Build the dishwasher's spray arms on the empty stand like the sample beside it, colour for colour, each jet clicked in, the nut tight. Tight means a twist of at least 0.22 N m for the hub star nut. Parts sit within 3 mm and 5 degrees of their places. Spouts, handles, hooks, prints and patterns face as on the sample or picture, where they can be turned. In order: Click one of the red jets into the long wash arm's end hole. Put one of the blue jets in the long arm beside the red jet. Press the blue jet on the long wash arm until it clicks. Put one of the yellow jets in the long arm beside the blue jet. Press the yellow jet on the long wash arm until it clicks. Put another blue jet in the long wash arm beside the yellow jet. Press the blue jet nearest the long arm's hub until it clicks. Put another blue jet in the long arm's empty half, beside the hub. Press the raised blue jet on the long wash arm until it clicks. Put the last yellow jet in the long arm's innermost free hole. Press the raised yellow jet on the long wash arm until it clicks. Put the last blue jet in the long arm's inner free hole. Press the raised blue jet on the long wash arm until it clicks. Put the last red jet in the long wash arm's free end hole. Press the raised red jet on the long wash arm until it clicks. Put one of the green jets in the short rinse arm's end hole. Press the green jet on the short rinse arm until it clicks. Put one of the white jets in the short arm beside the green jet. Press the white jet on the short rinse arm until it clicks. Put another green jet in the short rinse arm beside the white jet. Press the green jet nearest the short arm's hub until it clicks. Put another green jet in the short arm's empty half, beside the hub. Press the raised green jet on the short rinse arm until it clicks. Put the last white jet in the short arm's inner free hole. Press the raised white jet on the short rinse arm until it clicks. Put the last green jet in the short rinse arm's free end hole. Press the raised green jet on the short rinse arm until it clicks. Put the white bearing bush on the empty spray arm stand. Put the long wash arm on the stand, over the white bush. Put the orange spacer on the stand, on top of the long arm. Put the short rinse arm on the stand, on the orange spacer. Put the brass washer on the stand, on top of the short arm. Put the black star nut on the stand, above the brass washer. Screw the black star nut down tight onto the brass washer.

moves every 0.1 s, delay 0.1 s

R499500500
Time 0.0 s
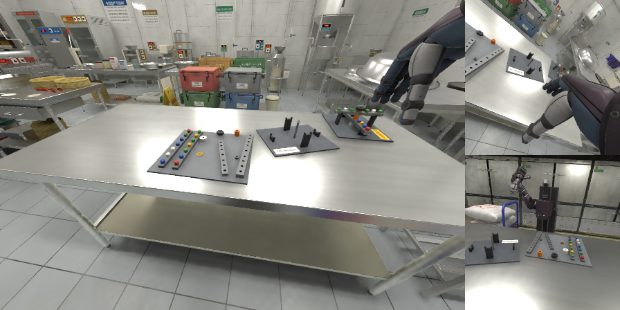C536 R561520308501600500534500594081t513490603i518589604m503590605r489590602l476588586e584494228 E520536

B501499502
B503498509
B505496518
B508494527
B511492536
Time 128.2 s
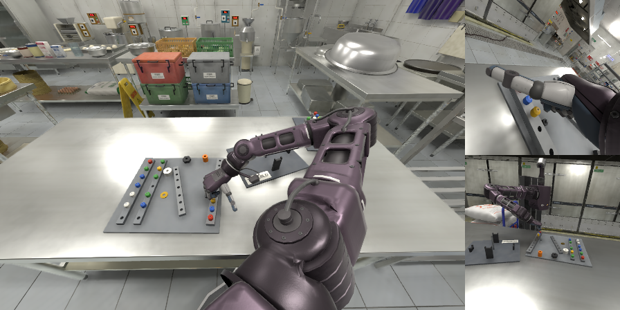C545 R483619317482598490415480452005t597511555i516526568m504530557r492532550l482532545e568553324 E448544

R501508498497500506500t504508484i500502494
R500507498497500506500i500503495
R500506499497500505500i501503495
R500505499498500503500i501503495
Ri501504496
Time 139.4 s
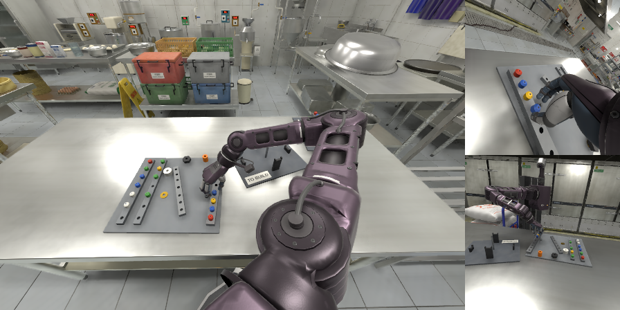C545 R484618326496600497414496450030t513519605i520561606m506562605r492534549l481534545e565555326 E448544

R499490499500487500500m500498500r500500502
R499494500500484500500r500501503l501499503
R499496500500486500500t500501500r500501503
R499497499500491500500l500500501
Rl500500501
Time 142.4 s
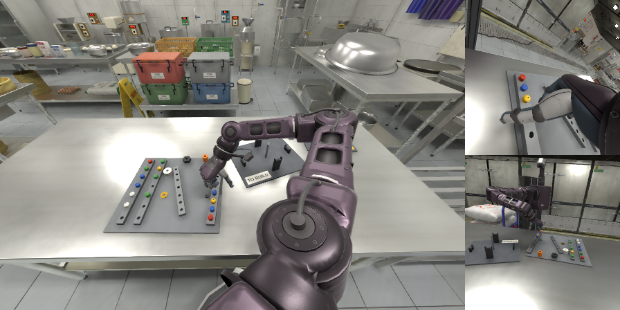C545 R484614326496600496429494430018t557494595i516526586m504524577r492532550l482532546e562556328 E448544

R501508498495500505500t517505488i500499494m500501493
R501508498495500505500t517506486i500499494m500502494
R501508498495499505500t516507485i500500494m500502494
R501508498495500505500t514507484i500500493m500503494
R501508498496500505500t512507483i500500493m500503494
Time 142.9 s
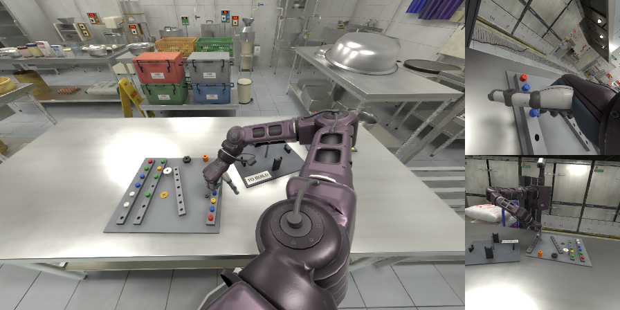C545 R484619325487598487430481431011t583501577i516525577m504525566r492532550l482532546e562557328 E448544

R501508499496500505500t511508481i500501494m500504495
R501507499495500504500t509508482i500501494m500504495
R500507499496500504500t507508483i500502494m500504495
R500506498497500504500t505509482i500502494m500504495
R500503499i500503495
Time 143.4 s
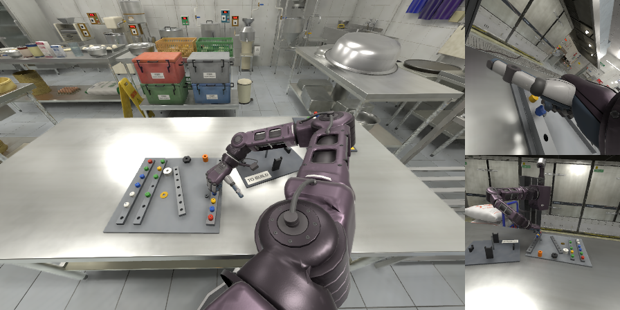C545 R485623324478595479432470433002t600514549i516526566m504531557r492532550l483532546e562558328 E448544

Ri501503495
Ri501503495
Ri501503495
R500500499t500501499i500501499l501500500
R500505499i500501499
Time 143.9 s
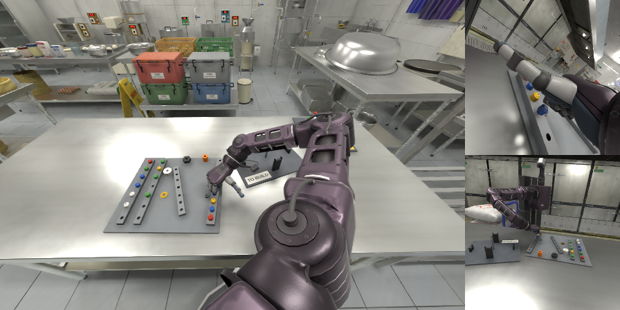C545 R485623324477595478433468434000t603520537i517531558m504533553r492532550l483532546e562558328 E448544

R499510500i500501499
R499510500i500501499l501501500
R499508500i500501499
R500506499i500501499
R501506499l501500500
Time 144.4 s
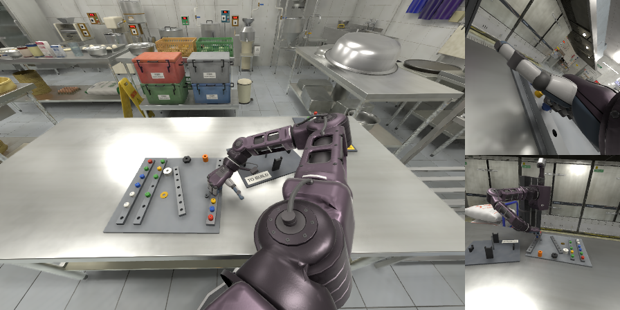C545 R485627324476595477433467434000t603521536i517532556m504533553r492532550l484533546e560560329 E448544

R501509499i500501499m501500502
R501511500i500501499m501500503
R501511501
R499509501i500501499
hold
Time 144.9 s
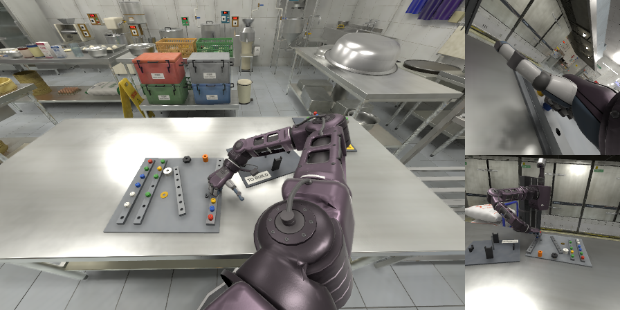C544 R485629325476594478433467433000t603521536i517534555m505534553r492533550l484532545e560560330 E448544

Ri500501499m500500501
hold
Rm500499502
R500507500m500499502
R499501499
R498492498
R498480498m500500501
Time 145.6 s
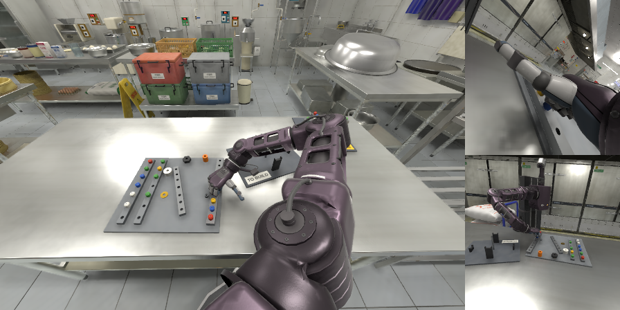C544 R485629325476595478433467433001t603521536i517535554m505535554r492533550l484532545e560560329 E448544

R499471498
R500480498
R500492500
R499499500499500500500
hold
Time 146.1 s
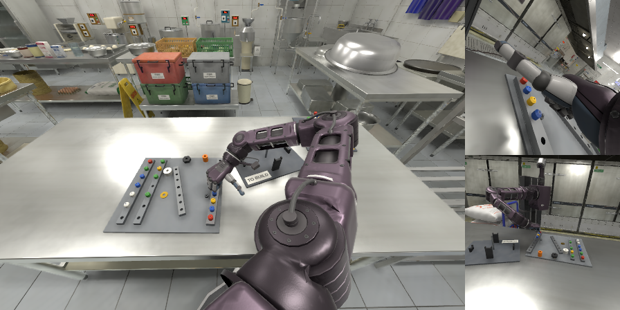C544 R485620324477595478433468433001t603521536i517535554m505535555r492533550l484532545e563557328 E448544

R499499499t497494512i500496509m499497512r499501506l499500504
R495494500t484485537i500500533m499509541l498500505
R489489501501501499500t462482553i503523549m500524548
R474492503502502497500t439488552i503528540r500501502
R460498505503503496500t424494534m501519514
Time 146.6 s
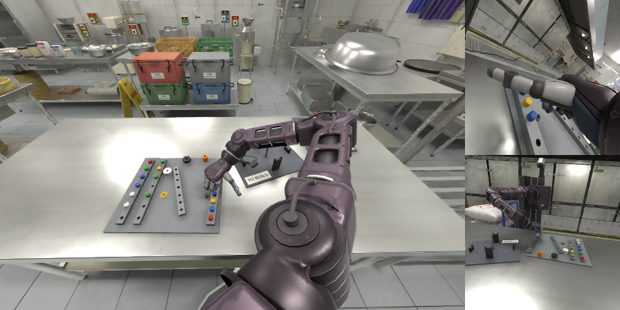C545 R483617325477595478432468434017t589507570i517534586m504539591r491533555l482532550e562557328 E448544

R450501506503503496500t444504515i501509504e462510519
R446502507504503496500t469507504
R445501508504503496500t491509500
R445502507504504496500t498511500
R445502507504504496500t500512500
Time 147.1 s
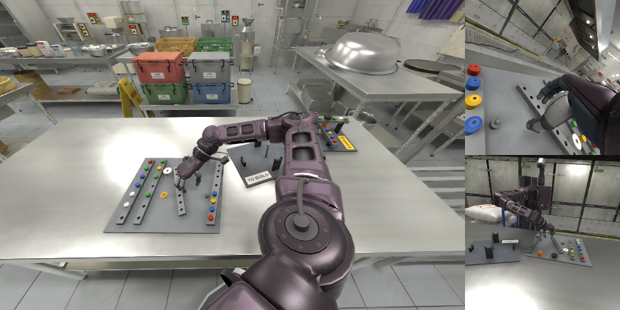C545 R458618328483597484427477436038t513507605i520558605m505558605r492534556l482532550e542562336 E448544

R446503507504504496500t500506500i500497500m500497499
R446503507504504496500t501520495i499489497m500490496r500500498l501501498e444500503
R446503507504504496500t500506499i500498500m500498499r500500499l501500499
R446502507504504496500t501519495i499494498m500494498r500500498l500501498
R448503507504504496500t499494502i500507501m500506502r500500501l500500501
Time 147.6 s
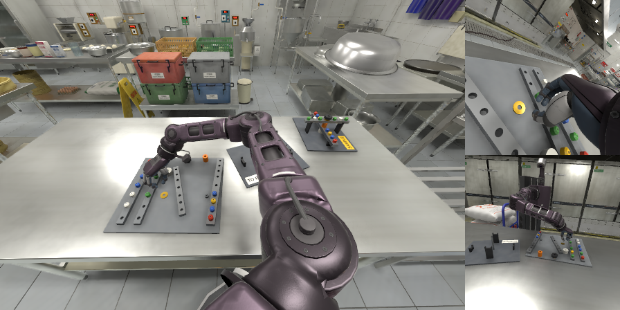C545 R429619333491599491421487440012t513527602i519551604m505552603r492534554l482533549e513564339 E448544

R456505506504503496500i500506501
R466507504504503497500m500506502
R481510502
R493512500
R499508500
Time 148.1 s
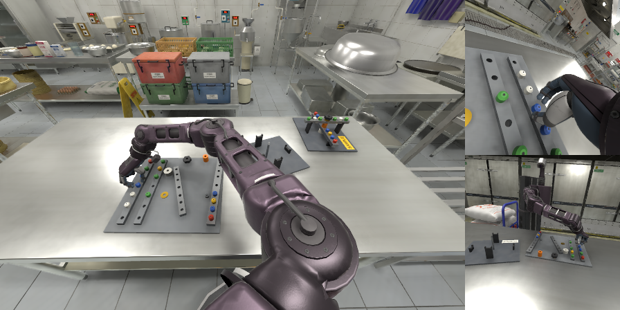C545 R409622336497600497418496444024t512521604i520558605m505558605r492534555l482533550e490566332 E448544

R500503499
hold
hold
hold
hold
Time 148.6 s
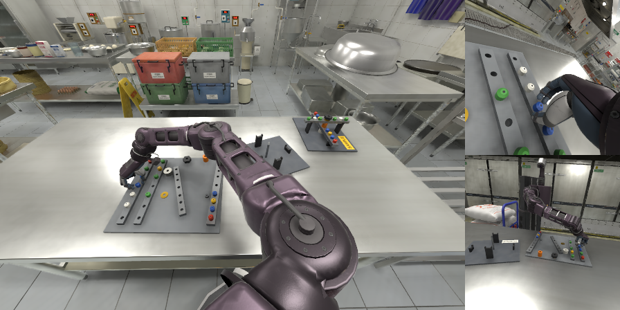C545 R409625336496600497418495444025t512521604i520558605m505558605r492534555l482533550e489568332 E448544

R501499499
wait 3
Rt500506500i500496500m500495500
hold
Ri500495500m500495500
Rt500505500i500495500m500495500
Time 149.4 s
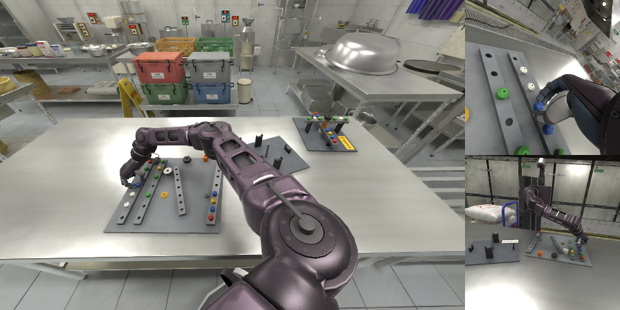C545 R409624336496600497418495444016t512525604i520555605m505554605r492534555l482533550e490567332 E448544

Rt500504500i500495500m500495500
Rt500499500i500495500m500499500
Rt500502499i500499500m500498499
Rt501511496i499496498m500494497r500500499l500500499
Rt502520493i499493497m499491496r500500497l500500498
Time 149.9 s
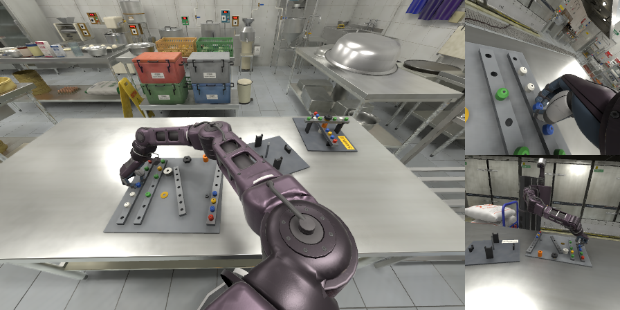C545 R409624336496600497418495444012t512526605i520551606m505551606r492534555l482533550e490567332 E448544

Rt502518494l501500498
Rl501500498
Rm500491496r500500498l501501498
R501495499r500500498
R502490499r500500498l500500498e503491503
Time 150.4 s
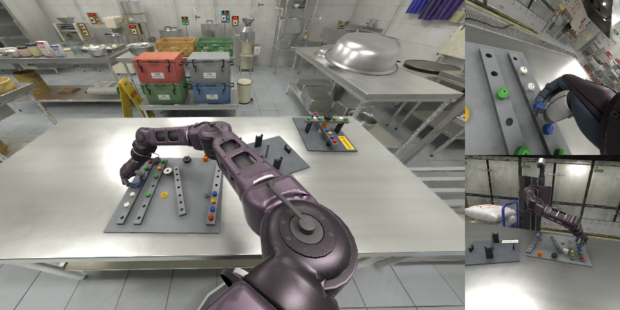C545 R409624336496600497418495444009t513529604i520550605m505551605r492534552l483533547e490567332 E448544

R509487500
R521489501r500500498l500500498
R535492503
R546495505i498492497r500501498l500501498
R552497506t501519493i498491497m500490496r500501498
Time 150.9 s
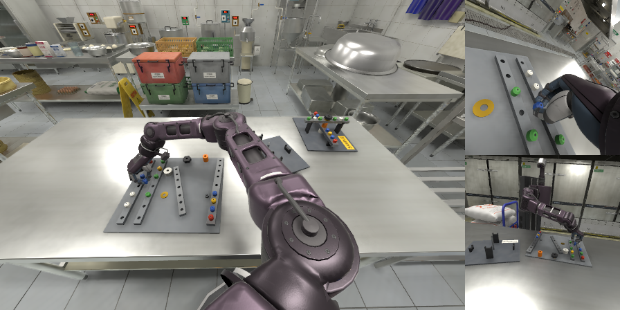C545 R420619337496600498417495444009t513529604i520550605m505551605r492534549l482534545e499563336 E448544

R553498506t502521491i498490496m500489495
R554498506t502522491i498489496m500488495r500501499l500501499e549494504
R554498506m499488494
R554497506m499488494
R554498506
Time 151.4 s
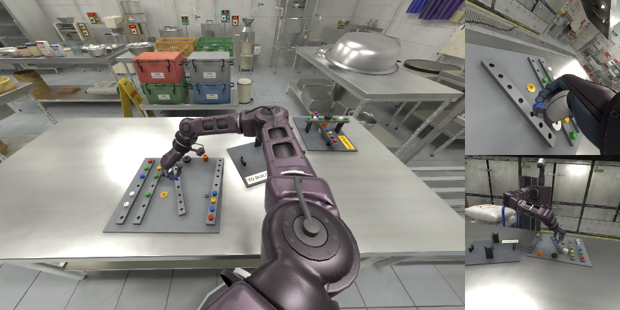C545 R448618341496600498417495444009t513529604i520550605m505551605r492535547l482535543e526560339 E448544

R553498506
R553498506
R551498506
R547498505
R537499504
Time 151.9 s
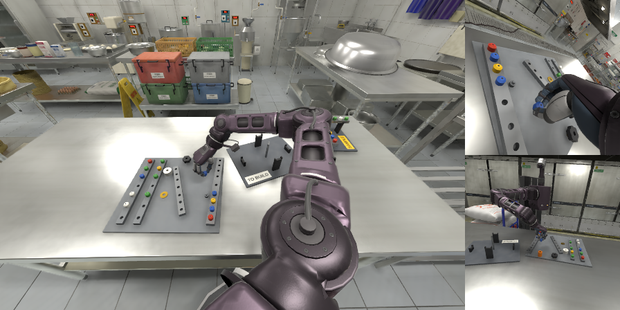C545 R476617345496600498417495444008t513529604i520550605m505550605r492535547l482535543e550558334 E448544

R525499503
R513499501
hold
hold
R499500500
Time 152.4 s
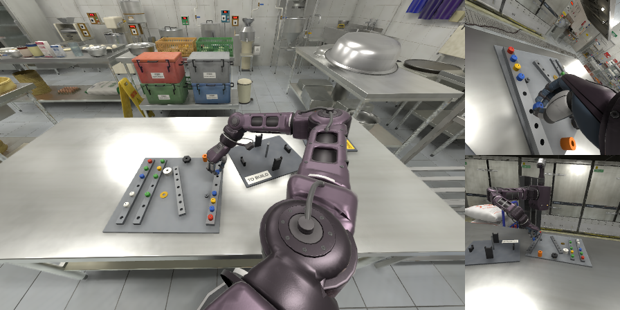C545 R485617346496600497418495444008t513529604i520550605m505550605r492535547l482535543e559557330 E448544

hold
R499503500
R498509500t501522491r499501499
R498512500
R499512500
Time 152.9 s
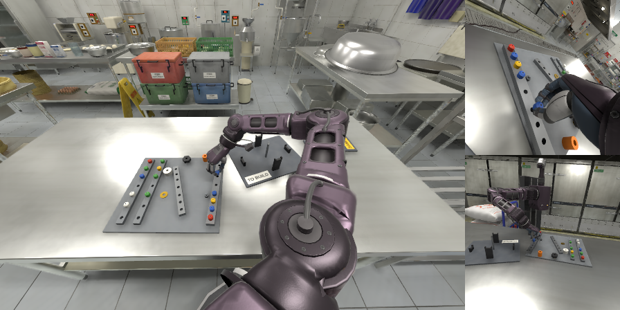C545 R485620347496600497418495444008t513529604i520550605m505550605r491536547l482535543e558557330 E448544

R500510500
R500509500
R500509500
R500509500
R500506500
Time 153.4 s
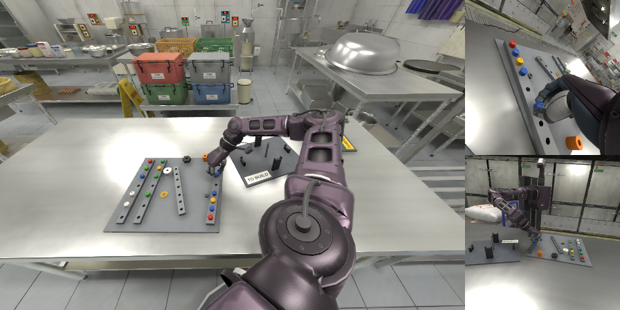C544 R484622348495600497417495444008t512529604i520550605m505550605r491536547l482535543e557558332 E448544

R500502500t503522490i498490496m500489495
R500501499
R500501499
hold
hold
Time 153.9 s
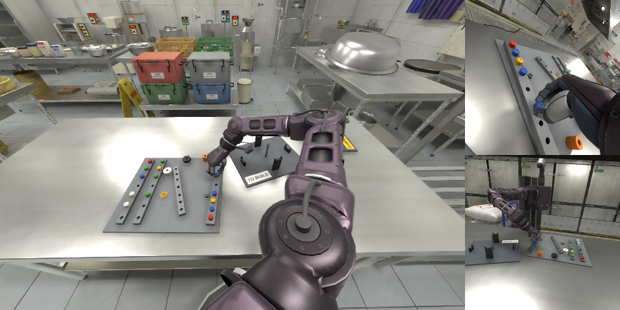C545 R485622347496600497417495444008t513529604i520550605m505551605r491536547l482535543e557558331 E448544

R500500499t501511496i499495498m500494497
Rt499500500i500499500m500499500
R499499499t500498500i500502500m500502500
R499498499t500496500i500504500m500504500
R500494499t500491500i500510500m500509500r500500501l500500501
R500489499t500490500i500510500m500509500r501497503l501498503
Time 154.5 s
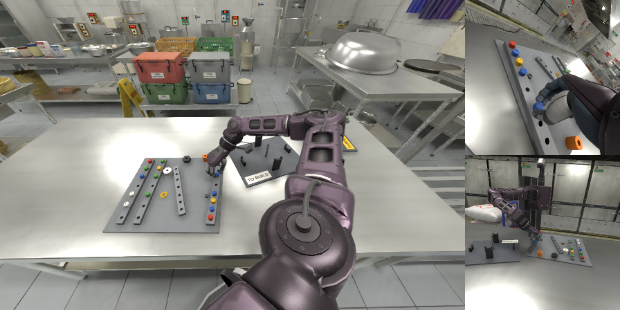C545 R485621347496600497418495444015t513526604i520553605m505554605r491536547l482535543e557558331 E448544

R500485499500501500500t500493500i500506500m500506500r500499504l500499503
R499482499500503500500i500501500m500502500r500498504l501498505
R499485499500505500500r500500505
R499491499500507500500m500499500l501499503
R499496499500505500500
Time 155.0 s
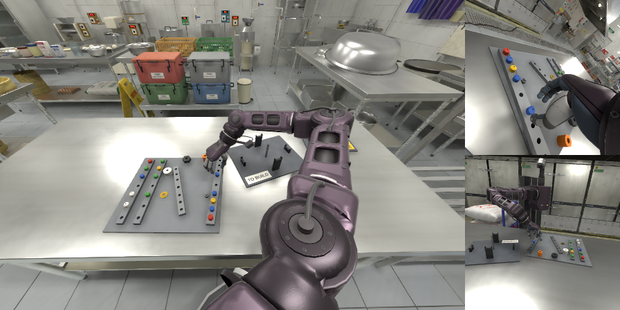C545 R485614347496600498415495448031t512518604i520561605m505561605r492534553l482533548e560556329 E448544

Rr500500502l500500501
hold
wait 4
R499500500
hold
hold
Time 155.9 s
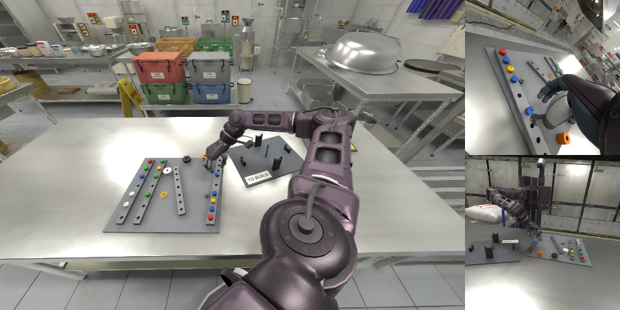C545 R485614347496600498413495451030t512517604i520560605m505560605r492534555l482533550e560556329 E448544

hold
Rt508484500i498496500m498495501r500499496l500499497
Rt508485502i499490498m498491497
Rt508486501m499491497r500499496l501499497
Rt508490500i500490497m500491496r500498497l501500498
Rt508490498i499491496m501491495
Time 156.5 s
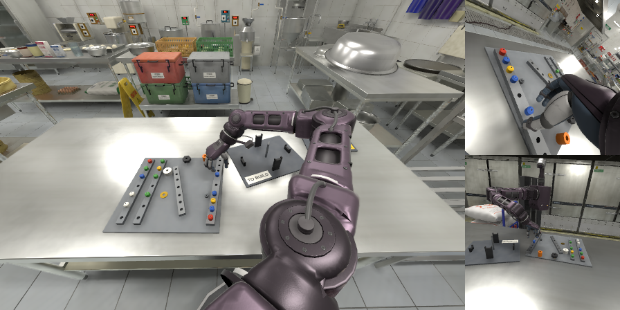C545 R485614347496600498413495451037t521502606i519551603m504552603r492533551l482532547e560556329 E448544

Rt508492498i499491496m500491495r500499498
Rt508496498i499491496m500492495
Rt508498498i499492495m500492494
Rt509500498i499492495m500493494
Rt508500498i499492495m500493494
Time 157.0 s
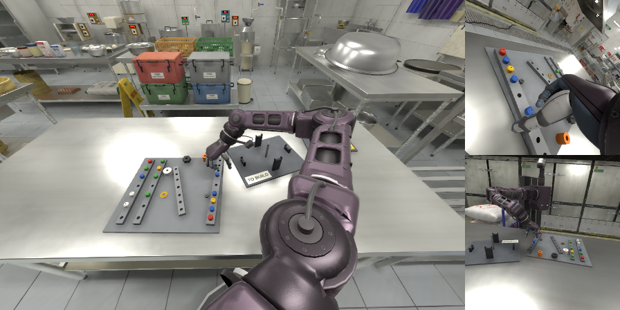C545 R485614347496600498413495451032t534493603i517538597m504538595r492531549l482532545e560556329 E448544

Rt508500498i499493494m500493493
Rt507500498i499493494m500494493
R500500499t519501493i499494492m501489484
R500503498499500502500t520502492i499496492m501491485
R501505498498500504500t519503491i500498493m500494487
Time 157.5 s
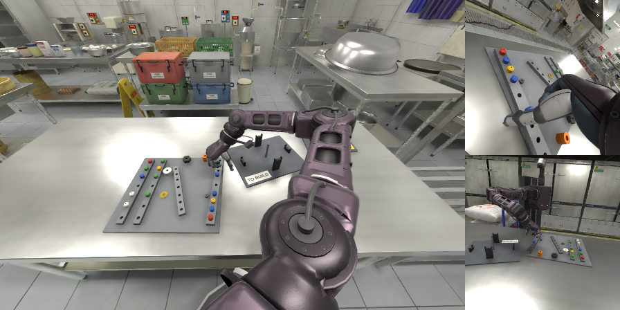C545 R485614347496600497413495451020t552493597i516527587m504526580r492531549l482532545e560556329 E448544

R501507498497500505500t518504489i500499494m500500492
R501507498497500506500t518505487i500499493m500502493
R500508497497500506500t517506486i500499493m500502494
R501508497497500506500t515506486i500500494m500503494
R501507498496500506500t513506485i500501494m500503494
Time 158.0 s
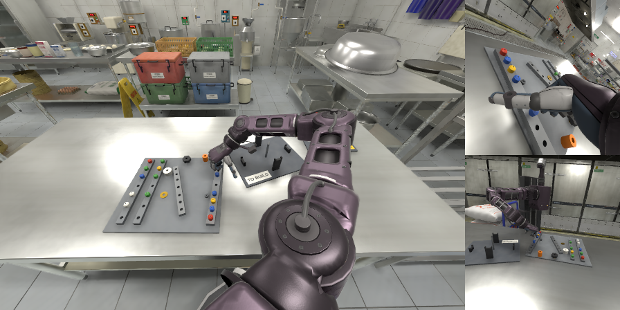C545 R485618346486599492414484451012t580500579i516525575m505525566r492531549l482532545e561557328 E448544

R501507498496500506500t512507484i500501494m500503494
R500508498497500506500t511508482i500501494m500504495
R501508497497500506500t509508483i500502494m500504495
R501506498498500505500t507509482i500502494m500504495
R500505498498501504500t506509481i501502494m500504496
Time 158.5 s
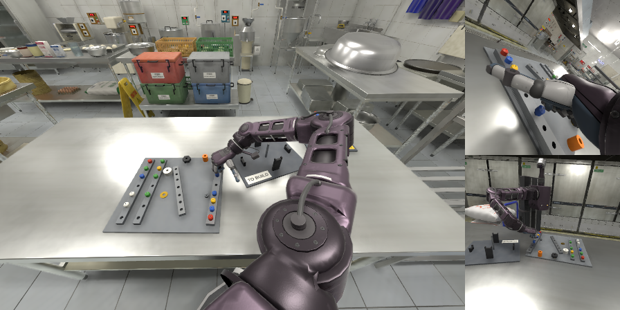C545 R485622345475596485417471453004t598512554i516527566m504531557r492531549l483532545e561558328 E448544

R499503499t504507486i501503495
R500501499500500501500i501503495
R500500499i500503495
Rt500501499i500504495
R499501499i500501499l501500500
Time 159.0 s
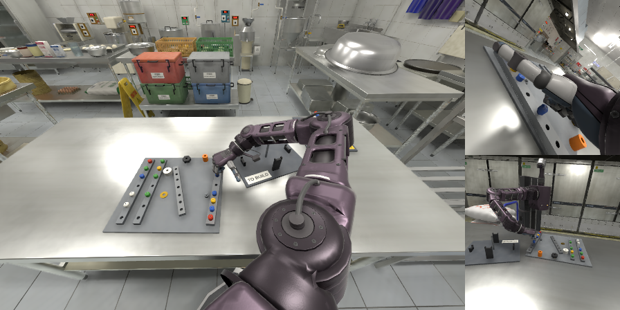C545 R485623345472595485417468454000t603520537i517531557m504534553r492531549l483532545e561558328 E448544

R499505499i500501499
R500509499i500501499
R500509499499500500500i500501499l501501500
R499507499i500501499
R500506500i500501499
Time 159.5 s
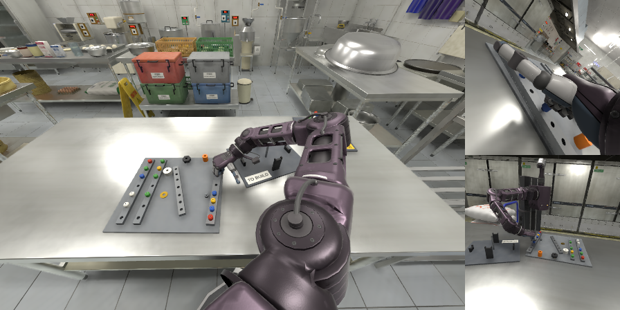C545 R485626345472595484418467454000t603521537i517533555m504534553r492532549l484532545e560559329 E448544

R500506500l501500500
R501508500m500499501
R501511500i501501499
R501512500
R501513500
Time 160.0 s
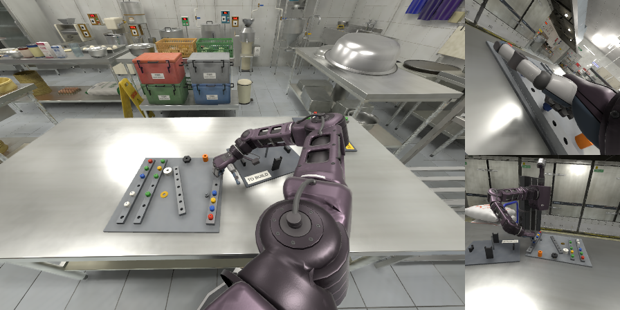C544 R485627346471594484418467454001t603521537i517535553m504535553r492532549l484532545e559560330 E448544

hold
Rm501499501
Rm501499501
hold
R500507500m500498500
R499501500m499498500
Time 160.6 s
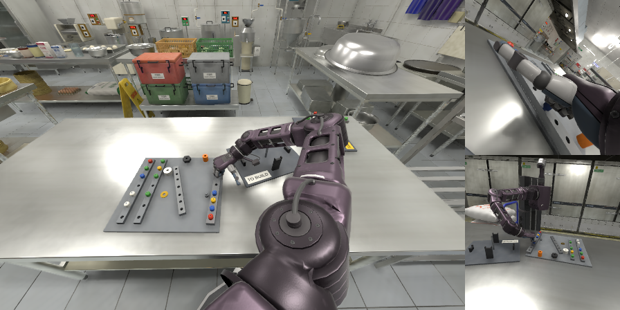C544 R485628346471594484418467453002t603521537i518535553m505535553r492532549l484532545e559560330 E448544

R499492499
R499480499
R499471498
R499479498m500501500
hold
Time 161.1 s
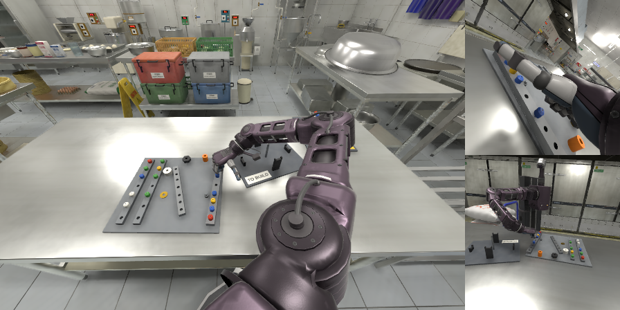C545 R485620345472595484417468454001t603521537i518535553m504533553r492532549l484532545e562558328 E448544

hold
hold
R501509499
R503517499
R502518499
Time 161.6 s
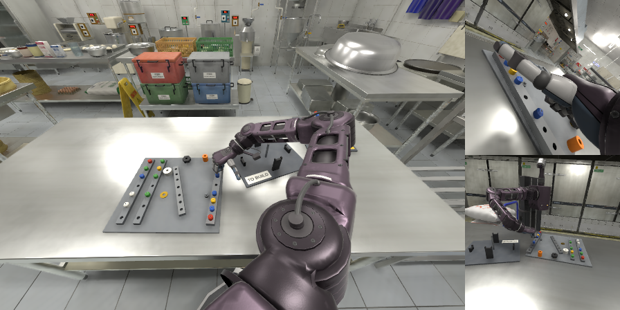C545 R486622345472595484418467454001t603521537i518535553m504534553r492532549l484532545e562558328 E448544

R500514500
R499509499
R499507499
R499506500
R499506500
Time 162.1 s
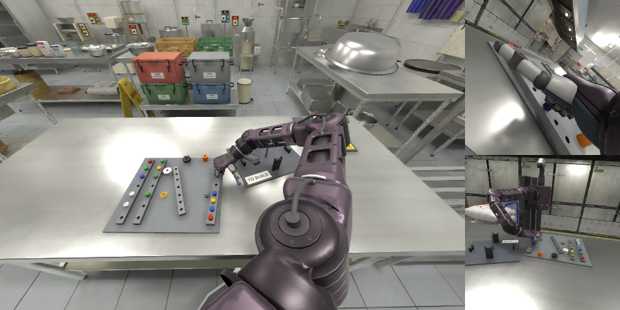C545 R486628345472594484418467454001t603521537i518535553m504534553r492532549l484532545e560560329 E448544

R499506500m501500501e496499504
R499508500m501500502
R499510500m501500503
R500511500
Rm500500503
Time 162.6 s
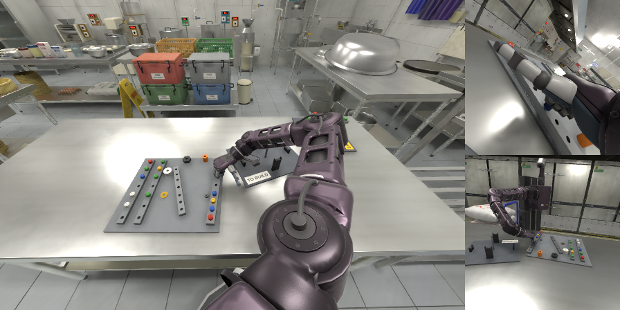C544 R485629346470594484418467454001t603521537i518535553m505534553r492532549l484532545e558560331 E448544

hold
Rm499500503
R499511500m499500502
R499510500
R498502500
R498492499m500499501
R497479499m500498500
R498471498m501498500
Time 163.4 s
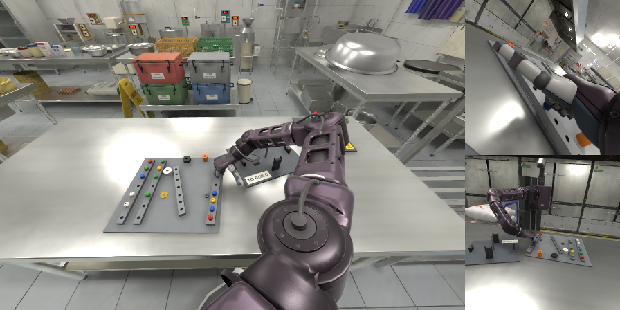C545 R486628345471594484418467454002t603521537i518535553m504535554r492532549l484532545e559559329 E448544

R500479498m500499500
hold
Rm500501500
R499500499
R499501499
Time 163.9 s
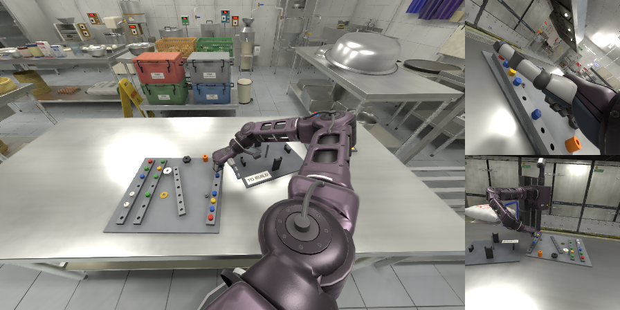C545 R486620345472595484417468454001t603521537i518535553m504533554r492532549l484532545e562557328 E448544

R500509499
R501517499
R501518499
R500514499
R499509499
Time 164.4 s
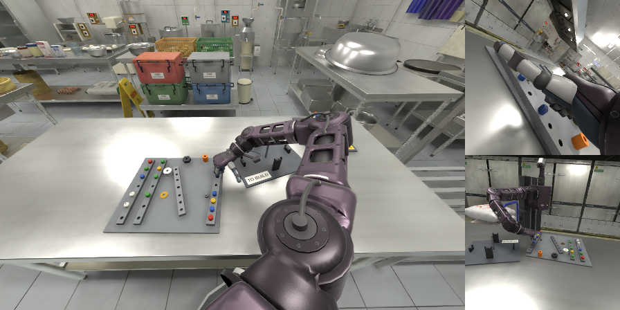C545 R486625345472595484418467454001t603521537i518535553m505534554r492532549l484532545e560559329 E448544

R499507499
R499506500
R499506500
R499507501
R499509501
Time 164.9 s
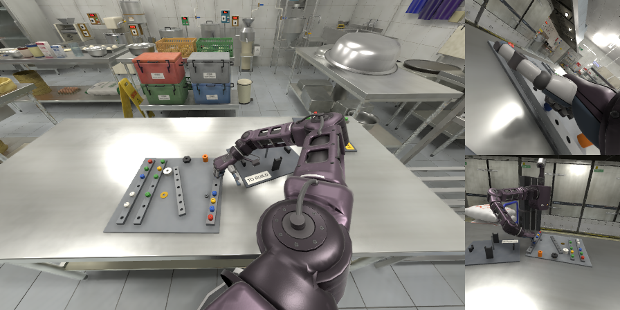C544 R486629345471594484418467454002t603521537i518535553m505534553r492532549l484532545e559560330 E448544

R499511501
R500513501
R500513501
hold
Rm500499501
